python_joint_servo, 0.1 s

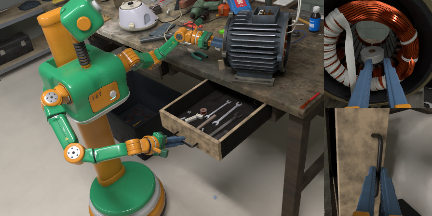R joints 51 16 -70 80 -86 38 40, 382 144 22, 7 88 -46, -1 -46 -89, 8. L joints -37 45 82 115 -111 52 -3, 324 537 245, 90 41 -18, 41 -91 0, 19. Torso joints 527. Camera 1176 -465 932, -66 46 -59, 65 74 -16
right.servo_j([0.889, 0.272, -1.221, 1.398, -1.503, 0.669, 0.690])
right.gripper.move(0.008)
left.servo_j([-0.653, 0.785, 1.431, 2.000, -1.943, 0.901, -0.046])
left.gripper.move(0.019)
torso.move(0.527)

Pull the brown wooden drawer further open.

right.servo_j([0.895, 0.272, -1.220, 1.390, -1.491, 0.688, 0.701])
right.gripper.move(0.035)
left.servo_j([-0.649, 0.809, 1.424, 1.970, -1.942, 0.896, -0.050])
left.gripper.move(0.032)
